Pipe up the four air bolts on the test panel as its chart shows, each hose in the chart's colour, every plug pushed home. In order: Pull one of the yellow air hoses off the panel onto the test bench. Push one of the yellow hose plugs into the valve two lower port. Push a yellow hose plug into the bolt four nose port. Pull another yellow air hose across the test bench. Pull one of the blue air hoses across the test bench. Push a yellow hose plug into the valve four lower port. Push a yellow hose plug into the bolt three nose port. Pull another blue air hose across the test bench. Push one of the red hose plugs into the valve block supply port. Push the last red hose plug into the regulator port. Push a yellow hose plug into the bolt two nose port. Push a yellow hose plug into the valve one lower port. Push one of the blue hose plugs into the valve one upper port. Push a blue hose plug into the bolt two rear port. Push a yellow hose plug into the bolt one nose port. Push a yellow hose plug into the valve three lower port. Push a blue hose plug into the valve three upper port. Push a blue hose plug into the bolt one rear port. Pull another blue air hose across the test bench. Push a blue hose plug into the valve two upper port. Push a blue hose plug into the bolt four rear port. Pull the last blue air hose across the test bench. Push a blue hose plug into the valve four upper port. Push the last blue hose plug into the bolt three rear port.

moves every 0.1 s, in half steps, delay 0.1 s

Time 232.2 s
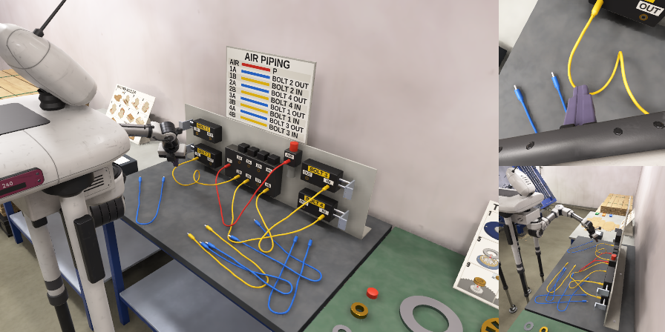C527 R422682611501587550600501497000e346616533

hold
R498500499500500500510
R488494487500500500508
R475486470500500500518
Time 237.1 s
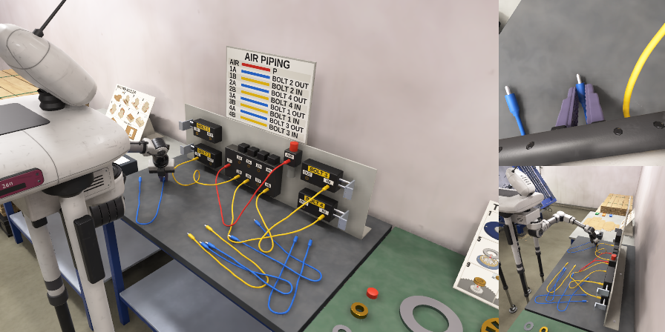C527 R405708622495590542599500513012e345633536

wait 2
R498494496e498490499
R499478489e497476495
R506454478
R512436471500502500500
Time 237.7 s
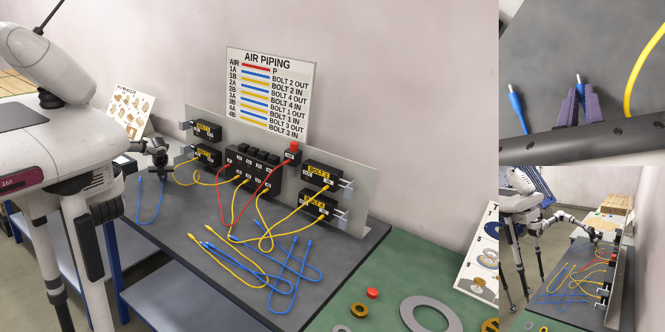C527 R404706621495590542599500513012e344631535

R528422471500508500500
R548422473500516500500e507454495
R573428474498522499500e517460504
R590436475499528502500e528470514
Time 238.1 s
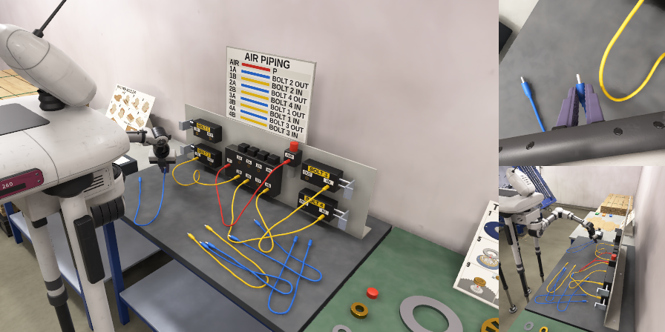C527 R412689614498590543600500505012e344620533

R603452473499534502500e535480520
R610462471500536500500e544484525
R606460473500534500500e543488524
R602454472500534500500e544486523
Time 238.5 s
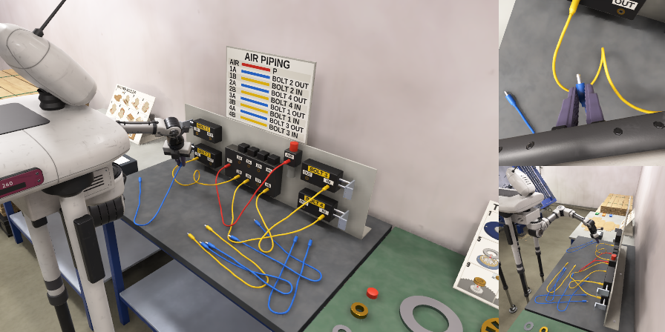C527 R435679608508590542598501480012e354617538

R594450468498532499500e541484517
R590454461498532499500e538486514
R593474457500536500500e544496520
R602496459501536498500e550506525
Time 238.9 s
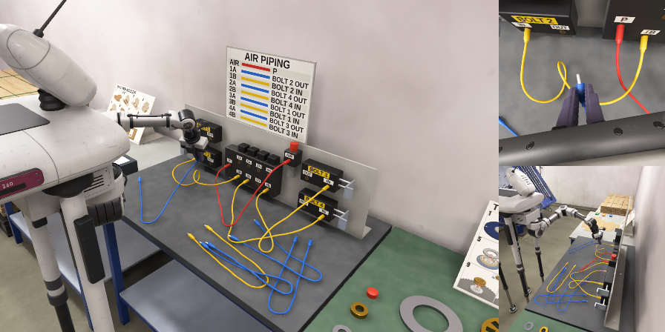C527 R453669601517591539591500460012e360614541

R605514477501532498500e562516530
R599520499500526500500e573522532
R580520514500518500500e567524527
R557518523500510500500e552522519
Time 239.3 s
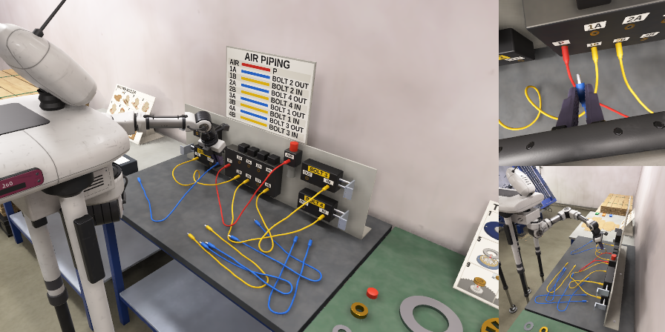C527 R475671596526591534579501439012e374617547

R533512523e533514510
R517508517e517506504
R506502508501500498500
hold
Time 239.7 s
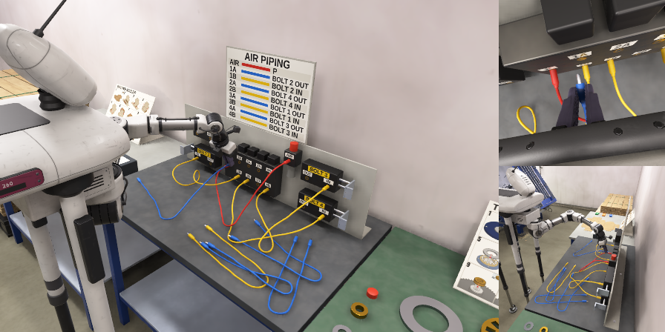C527 R484674600527591532576500435012e383620550

hold
hold
hold
hold
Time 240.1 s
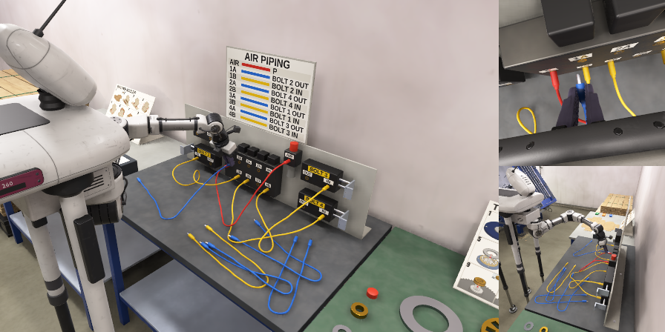C527 R484674601528590533576500435012e382620550

R508502499497500503500
R517506502496500505500
R523508507
R522506511496500502500
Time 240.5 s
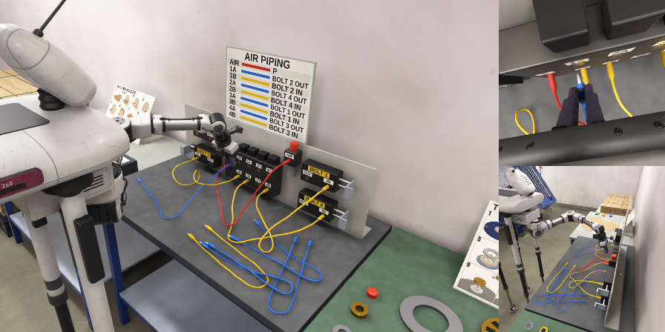C527 R486674601526591531576501435012e385620551

R518502513
R514500515
R512500513
R511500512
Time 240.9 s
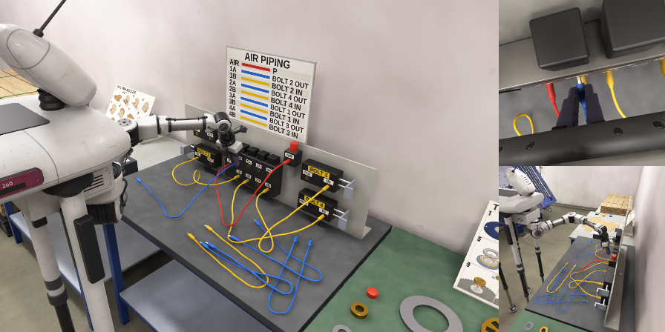C527 R489675603525592529576500435012e391622552

hold
hold
hold
R508500509
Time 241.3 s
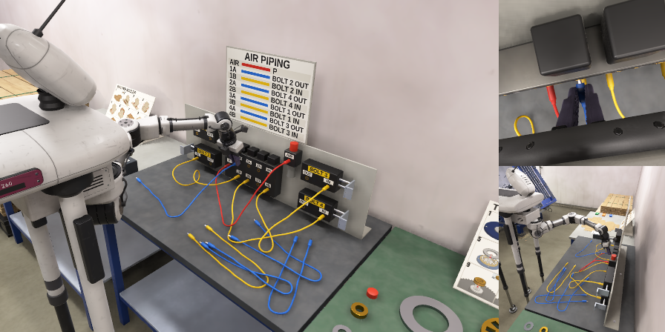C527 R490675604525592529576500435012e392622552

R512500513
R515500516
R517500520
R512500513
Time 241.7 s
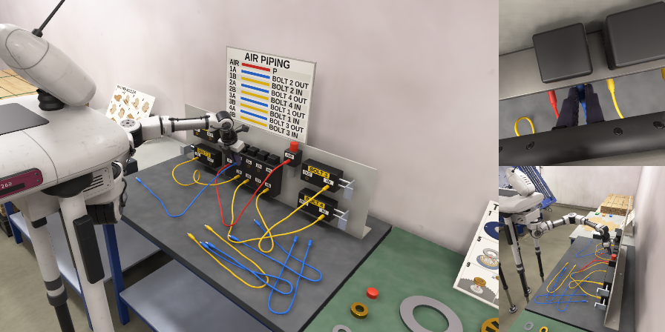C527 R491675605524593528576500435012e394623552

hold
R508500509
R505500504e491490498
R502500501e489492498
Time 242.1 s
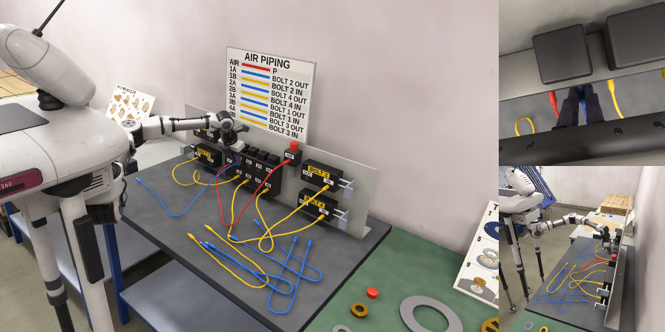C527 R491675605524593528576500435012e395623552

R500500497
R498500496
hold
hold
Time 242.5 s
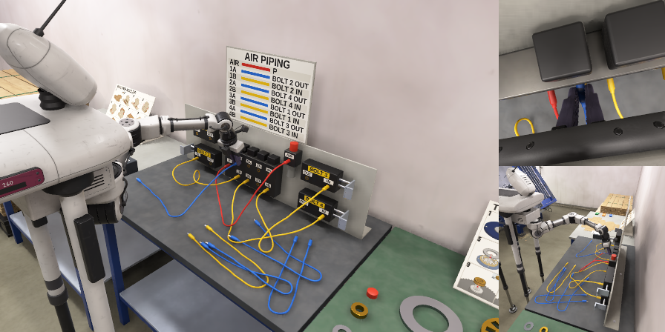C527 R491675605525592530576500435012e393622552

hold
R498500496500500500512
hold
hold
hold
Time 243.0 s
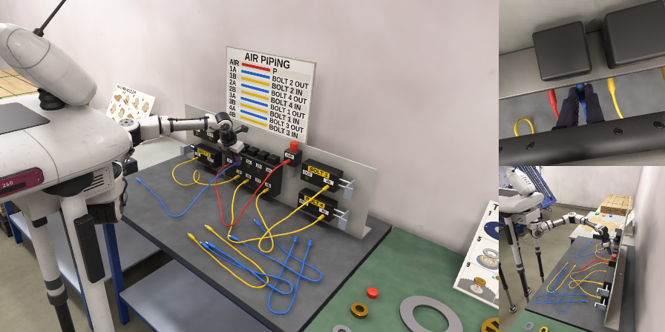C527 R491675605526592531576500435012e392622552

hold
hold
R498494499
R495486496
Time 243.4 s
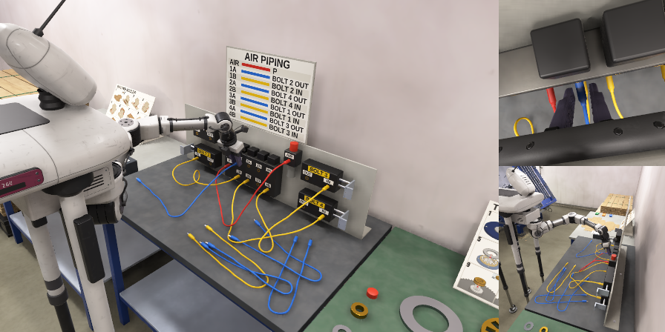C527 R491675605526592530576500435024e392622552

R489472491
R479458484500498500500
R459456477500492500500e461466487
R431464472500486500500e438464480
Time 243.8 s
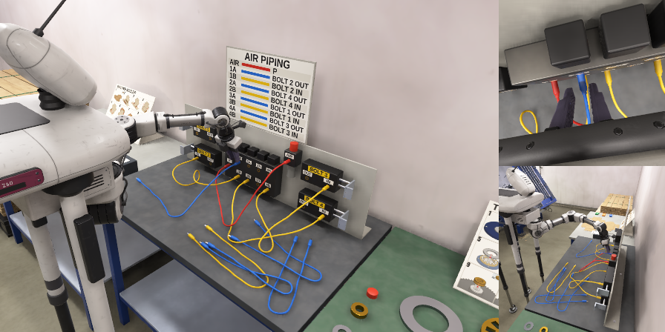C527 R487668602525592531577500436024e389619551

R409478474500478500500e419470474
R390494481500468500500e410476469
R382508498500460500500e417482467
R385518522500454500500e434490472
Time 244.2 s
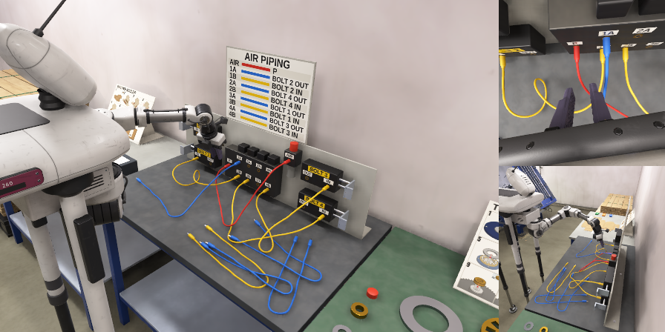C527 R463665598518591536590500456024e368611544

R389528542500450500500e452498479
R391536548500448500500e462502483
R391542543500450500500e462506483
R387542529502452501500e456510480
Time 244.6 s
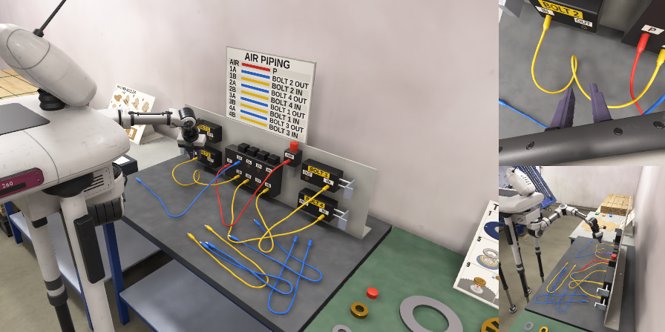C527 R443671606505591540599500488024e361611540

R381540518502454501500e454506476
R378536515502454501500e454504473
R376532514500454500500e457504473
R378528513500454500500e460506473
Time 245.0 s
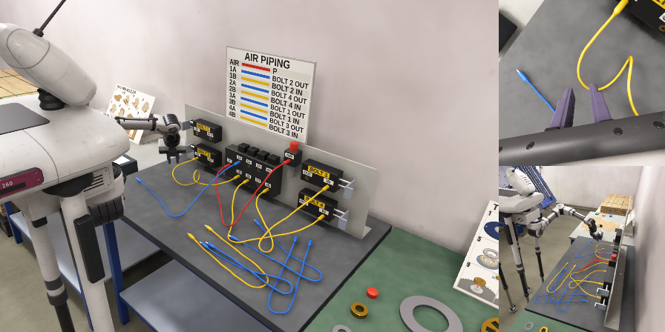C527 R417679610491591540597500523024e351613535

R378526513502452501500e466508475
R379528514500454503500e470510479
R391532516500460503500e476512485
R409540516502468501500
